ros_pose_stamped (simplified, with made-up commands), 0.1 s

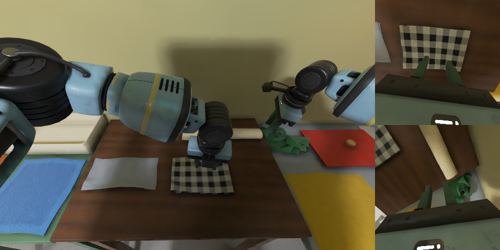R 576 -298 949, 14 13 -98, 95 -29 10, 28. L 442 -59 907, 11 -1 -99, -15 -99 -1, 44. Base. Head 0 45. Camera 185 0 1339, 71 0 -70, 0 -100 0
right_pose: {position: {x: 0.5758, y: -0.2983, z: 0.9493}, orientation: {x: -0.796, y: -0.597, z: -0.096, w: 0.011}}
right_gripper: {position: 0.0277}
left_pose: {position: {x: 0.4418, y: -0.0588, z: 0.9070}, orientation: {x: -0.996, y: 0.074, z: -0.055, w: 0.000}}
left_gripper: {position: 0.0436}
base: {forward: 0.0000, left: 0.0000, turn_left: 0.000}
head: {pan: 0.000, tilt: 0.779}

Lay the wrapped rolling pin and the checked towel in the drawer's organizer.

right_pose: {position: {x: 0.5929, y: -0.3138, z: 0.9542}, orientation: {x: -0.737, y: -0.666, z: -0.111, w: 0.019}}
left_pose: {position: {x: 0.4495, y: -0.1108, z: 0.8950}, orientation: {x: -0.998, y: 0.031, z: -0.064, w: -0.001}}
base: {forward: -0.0001, left: -0.0001, turn_left: 0.000}
